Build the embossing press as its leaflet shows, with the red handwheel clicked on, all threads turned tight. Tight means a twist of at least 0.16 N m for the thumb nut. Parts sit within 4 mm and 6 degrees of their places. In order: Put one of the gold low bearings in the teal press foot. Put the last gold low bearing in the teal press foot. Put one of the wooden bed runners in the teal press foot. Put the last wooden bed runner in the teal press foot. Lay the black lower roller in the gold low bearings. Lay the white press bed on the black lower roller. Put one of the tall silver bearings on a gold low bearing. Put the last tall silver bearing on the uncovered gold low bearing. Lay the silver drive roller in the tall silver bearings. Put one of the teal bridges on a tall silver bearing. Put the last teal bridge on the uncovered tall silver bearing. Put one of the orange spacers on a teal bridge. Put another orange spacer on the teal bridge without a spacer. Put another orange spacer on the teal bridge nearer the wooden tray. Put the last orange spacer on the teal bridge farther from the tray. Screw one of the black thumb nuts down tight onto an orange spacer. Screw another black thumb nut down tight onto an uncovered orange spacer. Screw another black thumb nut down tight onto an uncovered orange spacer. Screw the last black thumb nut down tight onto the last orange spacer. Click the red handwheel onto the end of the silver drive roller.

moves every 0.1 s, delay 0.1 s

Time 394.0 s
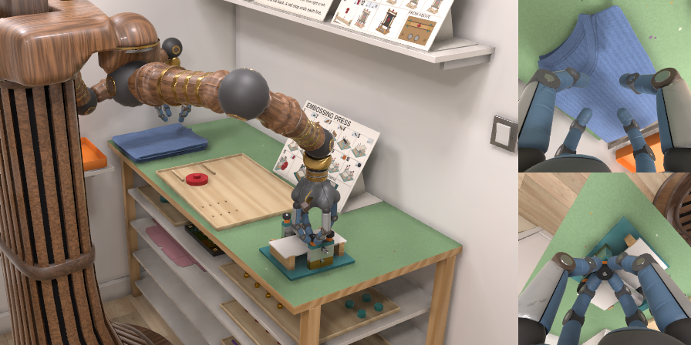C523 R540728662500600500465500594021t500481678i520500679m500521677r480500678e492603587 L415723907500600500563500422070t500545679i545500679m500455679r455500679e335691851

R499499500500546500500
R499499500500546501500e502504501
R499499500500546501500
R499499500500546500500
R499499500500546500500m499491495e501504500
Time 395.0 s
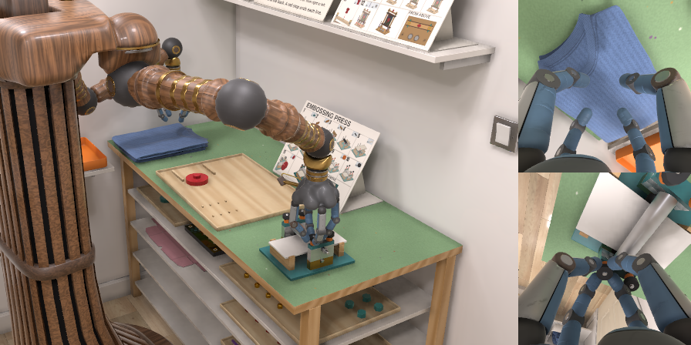C523 R540728662500600500599500514020t500480678i520500679m500520677r480500678e490607585 L415724907500600500563500422070t500545679i545500679m500455679r455500679e335691851

R499499499500546500500e500505499
R499499499500546500500
R499499499500546500500e499506498
R499498499500546500500
R499499500500546500500e499507498
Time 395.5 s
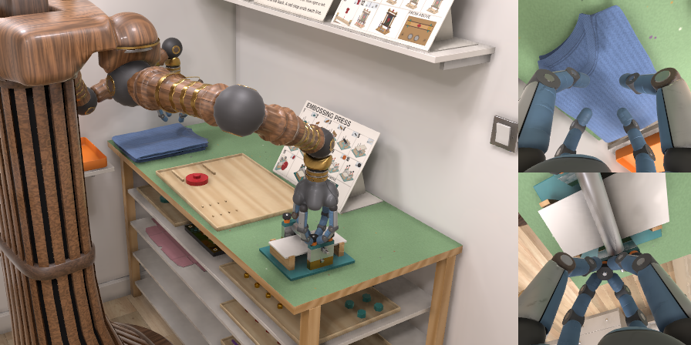C523 R540728662500600500578501438020t500480678i520500679m500520677r480500678e489611584 L415724907500600500563500422070t500545679i545500679m500455679r455500679e335691851

R499499500500546499500
R499498499499546500500e500505499
R499499499500545500500
R499499500500530500500m498492496
R499498500500511500500
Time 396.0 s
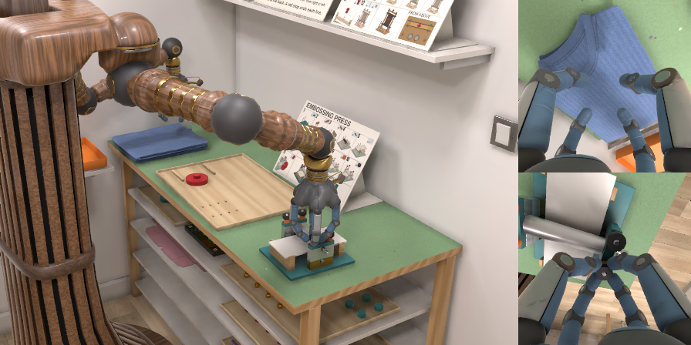C523 R540728662500600500495500400020t500480678i520500679m500520677r480500678e488615582 L415724907500600500563500422070t500545679i545500679m500455679r455500679e335691851

hold
hold
R499499499500498499500t500505498i492500496m499495498r508500496
R499499499500495499500t500501500i499500500m500499500r501500500
R498498499500490500500t500499500i501500500m500501500r499500500e504495504
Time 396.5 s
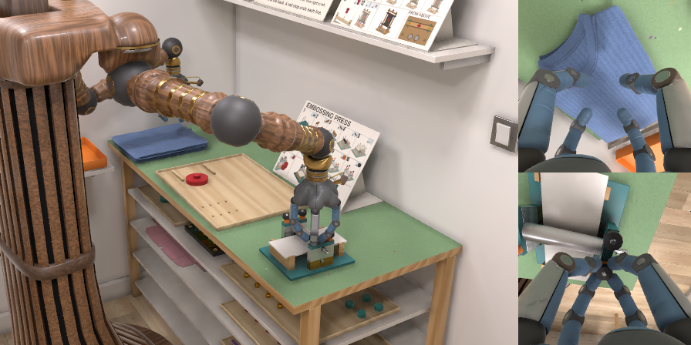C523 R541728662500600501493501400021t500480679i520500679m499521677r479500679e488615582 L415724907500600500563500422070t500545679i545500679m500455679r455500679e335691851

R498499500500482500500t500499500i502500500m500502500r499500500
R499499500500470500500t500498499i502500499m500502499r498501499
R499499500500459500500t500498500i502500500m500503500r497501500e506494506
R499499500500454500500t500497499i502499500
R499499500500453500500m501500500e505493505
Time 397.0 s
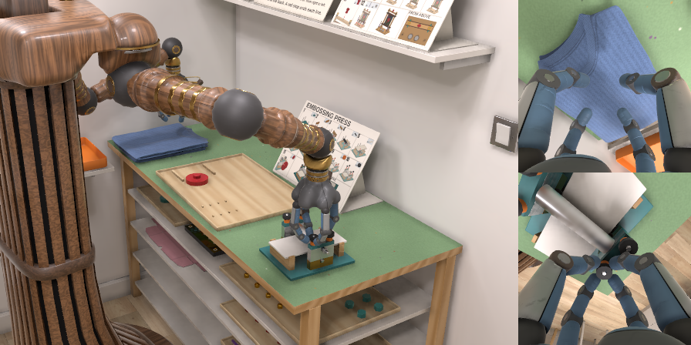C523 R541728662500600500546500411027t500476679i522502678m499523677r476500679e489612583 L415723907500600500563500422070t500545679i545500679m500455679r455500679e335691851

R498500500500453500500i503497500m500498500
R499499500500453500500i503499500m500499500e505495505
R499499500500453500500t500500501i502500500m500501501r499500500
R499499500500453500500m501502501e505495505
R499499500500453500500
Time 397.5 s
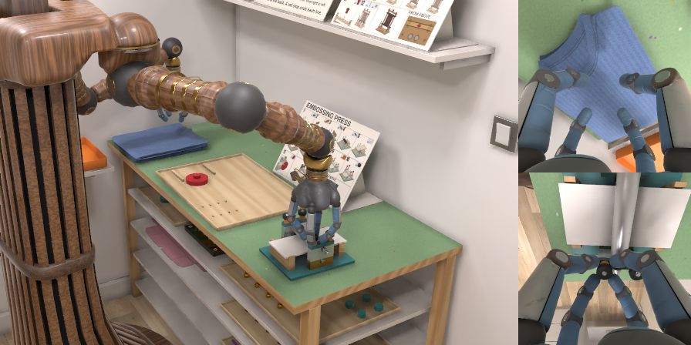C523 R540728662500600500599500483029t500475679i526499679m499523678r475500679e490609584 L415724907500600500563500422070t500545679i545500679m500455679r455500679e335691851

R499499500500453500500m501502501e504495504
R499499500500454500500t500499500
R499499500500454500500e503495503
R499500501500453500500
R499500501500453500500m502503501e504496504
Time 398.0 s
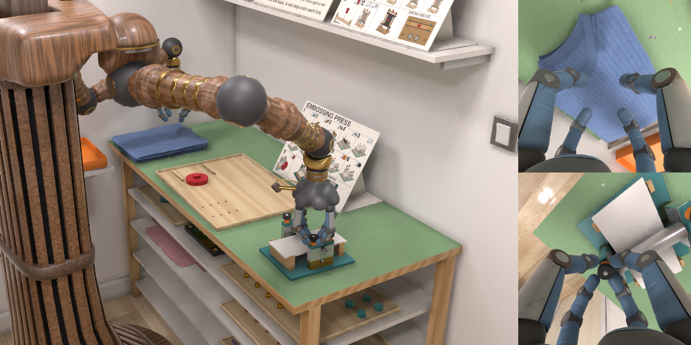C523 R540728662500600500574500568030t500474679i526500679m500524678r475500679e491606586 L415723907500600500563500422070t500545679i545500679m500455679r455500679e335691851

R499499500500453500500
R499498500500453500500e503496503
R499499499500453500500m499500500
R499499499500453500500e503496503
R498499500500454500500
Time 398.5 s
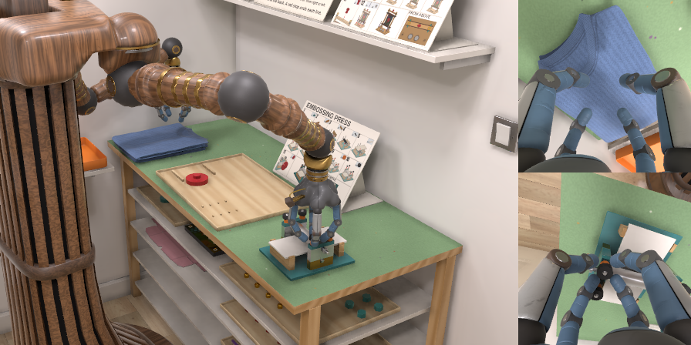C523 R540728662500600500490500600033t500474679i526500679m500526679r475500679e492604587 L415723907500600500563500422070t500545679i545500679m500455679r455500679e335691851

R499499500500454499500e504496505
R499499501500453499500r498503501
R499500501500453500500
R499500500500453500500e503498503
R499499500500453500500
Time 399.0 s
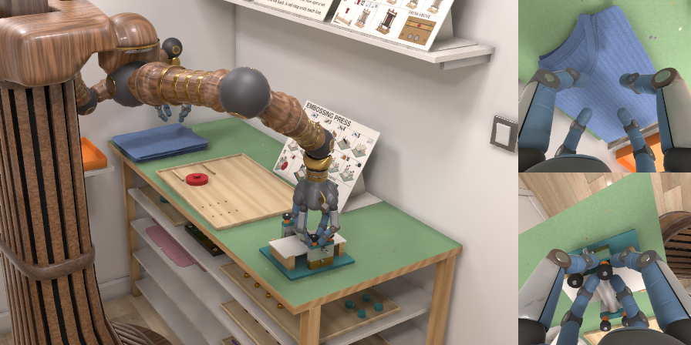C523 R540729662500600500416500554033t500474679i526500679m500526679r475500679e492602588 L415724907500600500563500422070t500545679i545500679m500455679r455500679e335691851

R498498500500454500500e504496505
R498499500500468500500
R499499499500487500500
hold
hold
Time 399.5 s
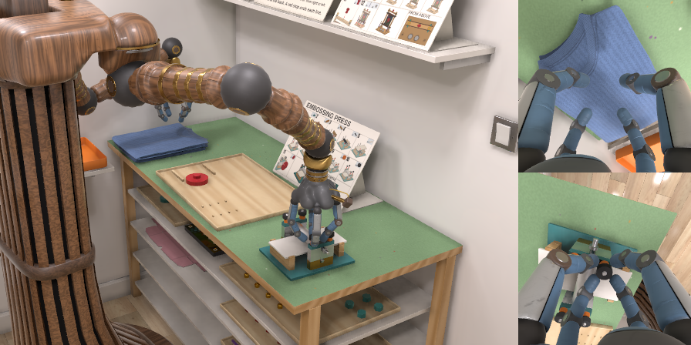C523 R540728662500600500400500499033t500474679i526500679m500526679r474500679e493600589 L415724907500600500563500422070t500545679i545500679m500455679r455500679e335691851

R499499500500502499500t500501500i499500500m500499500r502500500
R499499500500505499500t500505500i495500500m500495500r505500500
R499499500500511500500t500505500r506500500
R499499500500518500500t500505500i495500500m500495500r506500500
R499499500500530500500t500505500i495500500m500495500r506500500e501502500
